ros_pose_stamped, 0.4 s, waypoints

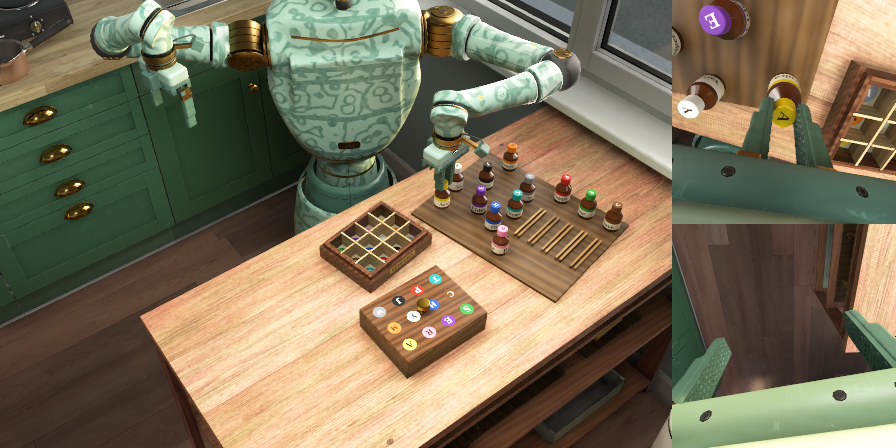R 362 -392 329, -1 1 -100, 74 67 0, 110. L 430 200 116, -1 0 -100, 64 -77 -1, 21. Base. Camera 1656 -99 1237, -71 2 -71, 7 100 -4
right_pose: {position: {x: 0.3623, y: -0.3925, z: 0.3292}, orientation: {x: -0.407, y: -0.913, z: -0.001, w: 0.004}}
right_gripper: {position: 0.1100}
left_pose: {position: {x: 0.4297, y: 0.1998, z: 0.1161}, orientation: {x: -0.940, y: -0.341, z: 0.005, w: 0.003}}
left_gripper: {position: 0.0208}
base: {forward: 0.0000, left: 0.0000, turn_left: 0.000}

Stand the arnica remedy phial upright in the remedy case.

right_pose: {position: {x: 0.3625, y: -0.3923, z: 0.3290}, orientation: {x: -0.405, y: -0.914, z: -0.002, w: 0.004}}
left_pose: {position: {x: 0.4360, y: 0.1492, z: 0.1761}, orientation: {x: -0.939, y: -0.344, z: 0.000, w: 0.004}}
left_gripper: {position: 0.0122}
base: {forward: -0.0001, left: 0.0002, turn_left: 0.000}
